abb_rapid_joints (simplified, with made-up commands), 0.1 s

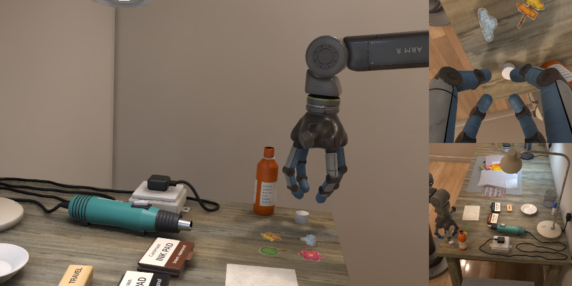R joints -91 -71 -104 80 112 -81 -131, 405 -426 816, 0 0 -100, 46 -89 0, 39, tips 0 -28 146, 28 0 147, 0 28 147, -28 0 147. Camera 494 491 1116, 11 -97 -24, -99 -13 6
MoveAbsJ [-90.9,-70.8,-103.5,79.9,111.6,-80.9,-130.7], v10, fine, tool0;
g_MoveTo 39.5;
Set_thumb [0.0,-27.5,146.4];
Set_index [27.9,0.0,146.7];
Set_middle [0.0,27.9,146.7];
Set_ring [-27.9,0.0,146.7];

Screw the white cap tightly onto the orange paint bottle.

MoveAbsJ [-90.5,-71.4,-103.6,80.7,110.6,-78.8,-130.2], v40, fine, tool0;
g_MoveTo 39.7;
Set_thumb [0.0,-27.7,146.8];
Set_index [28.4,0.0,147.0];
Set_middle [0.0,28.4,147.0];
Set_ring [-28.4,0.0,147.0];
